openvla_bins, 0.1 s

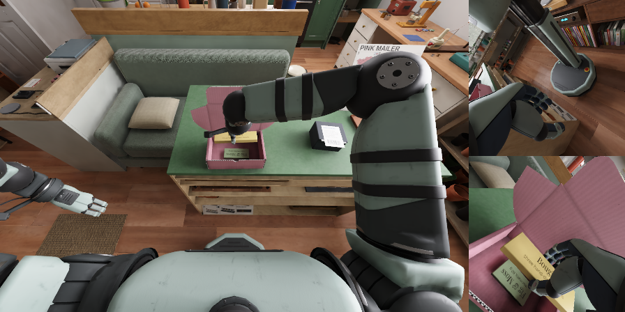R -4 -75 590, 1 54 84, -3 -84 54, 37, tips 13 13 104, 18 61 105, 4 62 105, -10 62 102. L -467 176 510, -17 49 85, -95 -31 -1, 36, tips 13 -15 104, 17 -64 105, 3 -64 105, -11 -64 102. Base. Head 0 57. Camera 1441, 0 -54 -84

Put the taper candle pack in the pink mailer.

129 132 134 128 128 128 69 128 128 128 128 128 128 128 128 128 128 128 128 128 128 128 128 128 128 115 128 128 128 128 128 128 128 128 128 128 128 128 128 128 128 128 128
